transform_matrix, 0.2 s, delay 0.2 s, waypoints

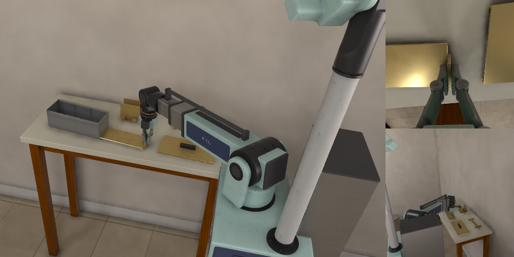R 477 -409 26, 2 -1 -100, -99 12 -2, 3. Base. Camera 193 886 1050, 6 -81 -58, -98 -15 11
matrix: -0.119 -0.993 0.016 0.477 -0.993 0.119 -0.007 -0.409 0.005 -0.016 -1.000 0.026; gripper: 0.003
base: 0.000 0.000 0.000

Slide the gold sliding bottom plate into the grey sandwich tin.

matrix: -0.117 -0.993 0.019 0.518 -0.993 0.117 -0.009 -0.413 0.006 -0.020 -1.000 0.026; gripper: 0.000
